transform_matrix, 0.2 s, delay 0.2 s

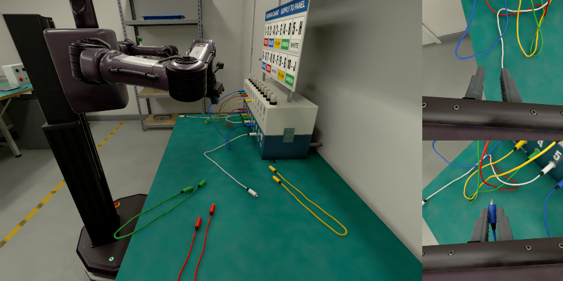R 517 -29 173, 37 45 -81, 58 -80 -18, 11. L 520 255 139, 45 -35 -82, -62 -79 0, 23. Base. Camera 189 -916 449, 29 84 -46, 94 -34 -2
right matrix: 0.726 0.579 0.371 0.517 0.403 -0.795 0.453 -0.029 0.558 -0.179 -0.810 0.173; gripper: 0.011
left matrix: 0.643 -0.617 0.453 0.520 -0.506 -0.787 -0.353 0.255 0.575 -0.002 -0.818 0.139; gripper: 0.023
base: 0.000 0.000 0.000

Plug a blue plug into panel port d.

right matrix: 0.826 0.031 0.562 0.584 -0.120 -0.966 0.229 -0.002 0.550 -0.256 -0.795 0.187; gripper: 0.000
left matrix: 0.643 -0.617 0.453 0.519 -0.506 -0.787 -0.354 0.255 0.575 -0.002 -0.818 0.139
